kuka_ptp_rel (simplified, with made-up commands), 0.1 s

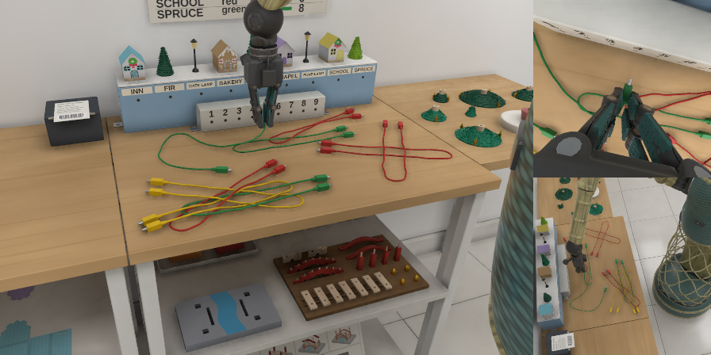R joints 129 26 -3 99 -28 -30 47, 716 -457 859, -2 0 -100, -70 -71 1, 11. Torso joints 680. Camera 227 452 1299, 40 -76 -51, -88 -47 2

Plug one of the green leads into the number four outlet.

PTP_REL {A1 -0.91, A2 0.33, A3 0.29, A4 -0.95, A5 -0.11, A6 -0.10, A7 -0.76}
GRIP(0.0)
